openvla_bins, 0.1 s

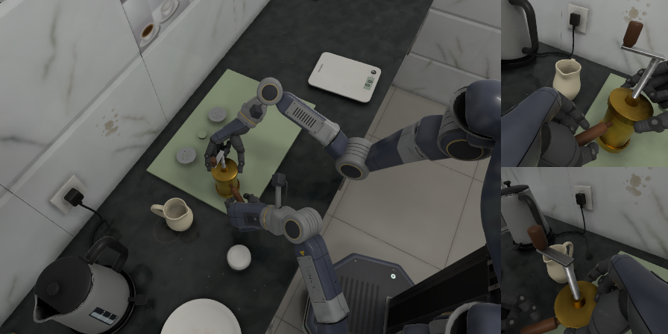R -71 1 987, -3 95 30, -100 -5 6, 45, tips 15 5 124, 15 86 125, 6 44 71, -10 40 64, -21 40 57. L -30 84 975, -14 -25 96, 97 -22 9, 11, tips 16 -28 124, 15 -64 125, 6 -43 73, -10 -40 66, -21 -39 59. Base. Camera 1881, -3 -49 -87

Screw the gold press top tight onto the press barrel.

128 129 128 129 145 159 80 128 128 128 128 128 128 128 128 128 128 128 128 128 128 128 128 128 128 128 128 128 32 127 127 128 128 128 128 128 128 128 129 128 129 128 128 128 128 128 128
